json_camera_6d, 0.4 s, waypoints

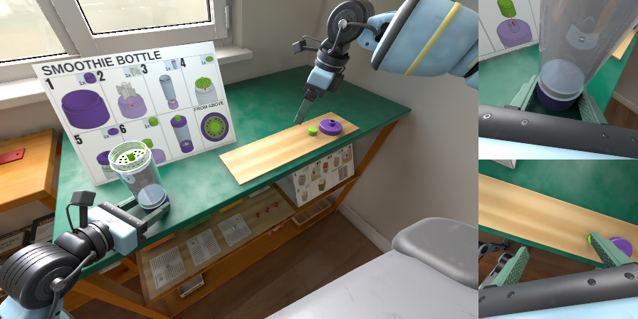R 183 -139 533, -17 63 76, 49 -61 62, 100. L -206 103 460, 40 -31 86, 90 31 -31, 61. Camera 1255, 0 -70 -71
{"right": {"position": [0.183, -0.139, 0.533], "rotation": [-0.856, -0.474, 0.205, 0.488, -0.613, 0.621], "gripper": 0.100}, "left": {"position": [-0.206, 0.103, 0.460], "rotation": [0.177, -0.898, -0.403, 0.898, 0.315, -0.306], "gripper": 0.061}}

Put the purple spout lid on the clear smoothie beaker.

{"right": {"position": [0.316, -0.155, 0.627], "rotation": [-0.881, -0.351, 0.316, 0.472, -0.629, 0.618], "gripper": 0.100}, "left": {"position": [-0.206, 0.103, 0.460], "rotation": [0.179, -0.898, -0.403, 0.899, 0.315, -0.304], "gripper": 0.051}}
